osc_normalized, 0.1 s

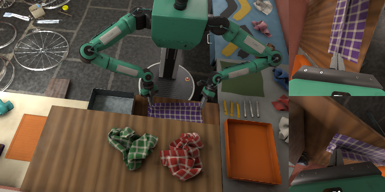R 506 -107 58, 53 21 -82, -61 77 -19, 1. L 476 230 52, 68 -24 -69, -73 -12 -68, 2. Base. Camera 1091 -61 1277, -46 -7 -88, -14 99 -1

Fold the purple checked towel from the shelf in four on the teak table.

[-0.017, -0.003, -0.041, 0.004, -0.026, 0.001, 0.99, -0.022, -0.002, -0.035, -0.001, -0.024, 0.000, 0.99, 0.000, 0.000, 0.000]
